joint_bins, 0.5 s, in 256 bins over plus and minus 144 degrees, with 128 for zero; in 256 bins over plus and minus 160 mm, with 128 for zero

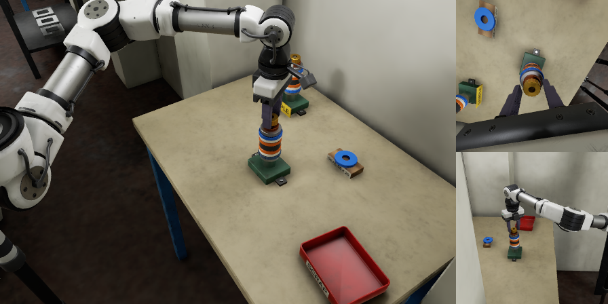R joints -36 112 91 88 -112 -90 -167, 777 -100 182, 0 0 -100, -91 -41 0, 43. Torso joints 630. Base. Camera 307 -588 716, 41 59 -69, 80 -60 -4

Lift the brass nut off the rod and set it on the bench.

128 124 124 128 132 124 175 100 129 128 128 128
